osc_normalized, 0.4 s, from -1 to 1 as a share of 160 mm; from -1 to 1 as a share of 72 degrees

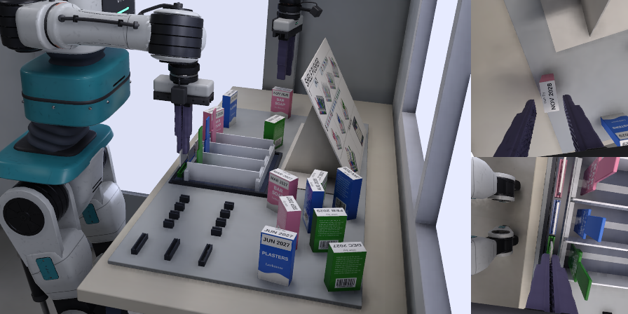R 299 -27 80, 0 0 -100, 100 -7 0, 2. L 495 435 147, 0 0 -100, -26 -97 0, 42. Base. Camera 584 -1228 632, -12 90 -42, 99 15 5

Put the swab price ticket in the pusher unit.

[0.006, -0.004, -0.094, 0.007, 0.003, 0.000, 1.00, 0.000, 0.000, 0.000, 0.000, 0.000, 0.000, 0.34, 0.000, 0.000, 0.000]
